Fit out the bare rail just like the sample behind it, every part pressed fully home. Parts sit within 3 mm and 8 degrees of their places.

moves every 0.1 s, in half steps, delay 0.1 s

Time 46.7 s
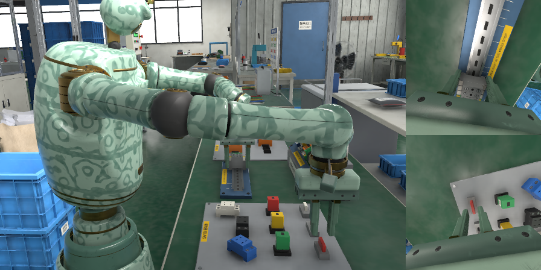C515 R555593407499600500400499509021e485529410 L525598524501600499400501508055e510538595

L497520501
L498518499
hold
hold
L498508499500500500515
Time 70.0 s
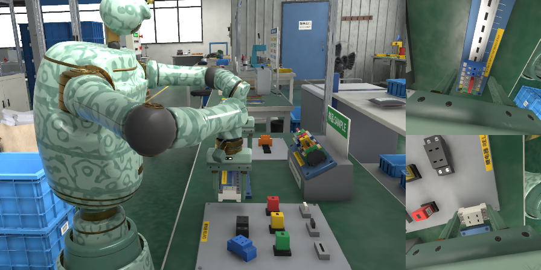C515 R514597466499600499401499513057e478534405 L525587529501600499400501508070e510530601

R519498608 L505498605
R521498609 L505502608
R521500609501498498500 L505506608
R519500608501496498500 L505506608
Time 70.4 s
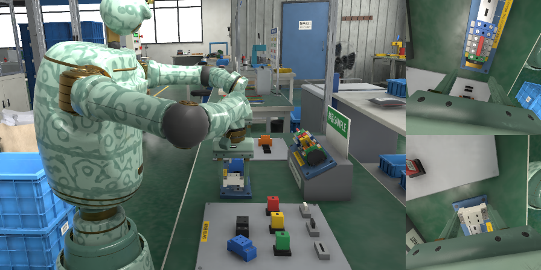C515 R519597488499600499401499511057e492536422 L527587550501600499400502508070e503531620

R520500606e547500594 L505506605
R520498602 L505504600
R516498584502498501500 L505502583
R511498560 L503502558
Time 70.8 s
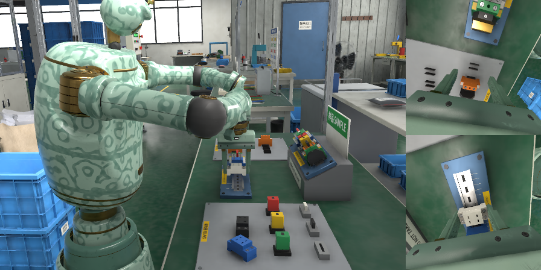C515 R523597510499600499400499509057e500536441 L529588572501600499400502509070e492532635

R507500533501498498500 L501502532
R503500515 L500500516
R502498505
hold
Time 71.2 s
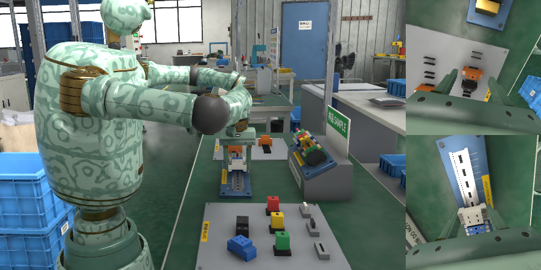C515 R524597514500600499400500509057e501537446 L529589575501600499400501509070e489532637

hold
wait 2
R499510502
R499522506
R499526506
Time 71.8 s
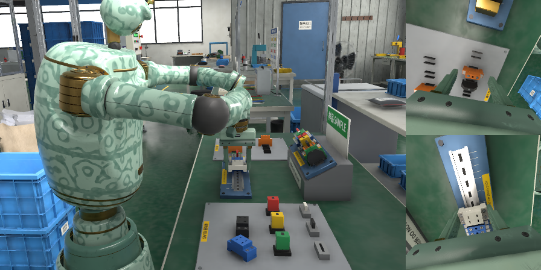C515 R524600515500600499400500509057e501538447 L529589575501600500400501508070e489532637

R501524503
R500520500
R498520499
hold
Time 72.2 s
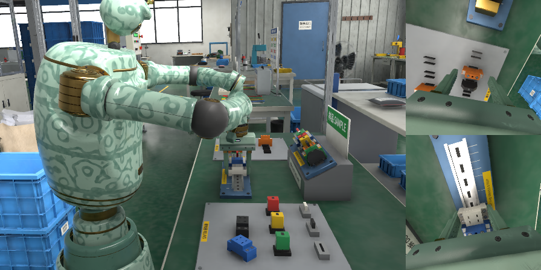C515 R524602515500600499400500509057e501540447 L529588575502600500400502508070e489532637

hold
R499510497500500500515
R499502497
R500492500
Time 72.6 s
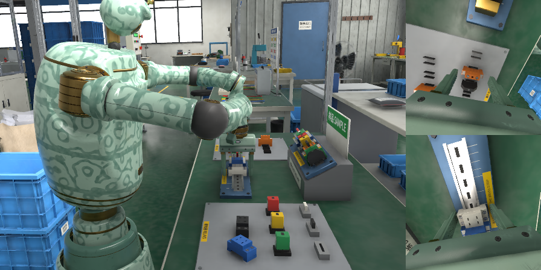C515 R524603515499600499400499509072e501540447 L529589575501600500400501508070e490532637

R497492501
hold
hold
hold
hold
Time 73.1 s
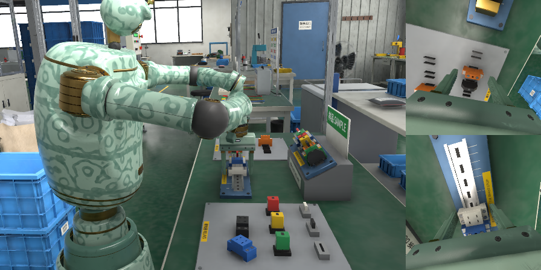C515 R524602515500600499400500509072e501540447 L529588575501600500400501508070e489532637

R500480496
R499464490
R497464476500494500500
R495476459500488500500
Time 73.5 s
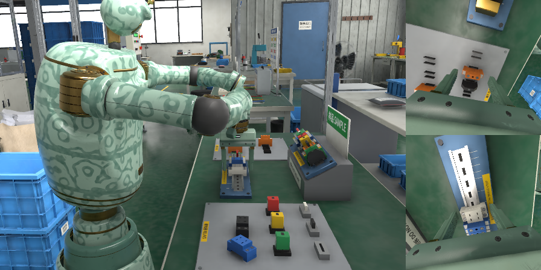C515 R524597513500600499400500507072e501536444 L529589575501600500400501508070e489532637

R495486450500478500500
R495492450500468500500
R496496445500462500500
R497498439500462500500
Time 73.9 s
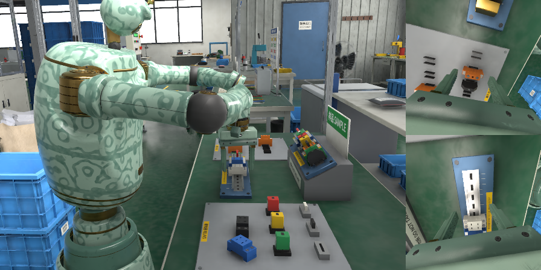C515 R523594502500600500401500487072e498533434 L529589575501600500400501508070e489532637

R493498433499462502500
R494498431499464502500
R494498426500462500500
R494500426500462500500
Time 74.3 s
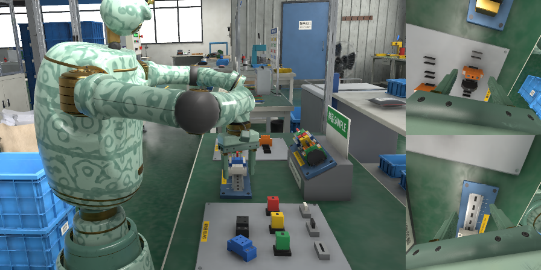C515 R522594487499600500408499460072e493530422 L529589575501600500400501508070e489532637

R494500426498462499500
R493500428497464501500
R493498428499464502500
R494498426500462500500
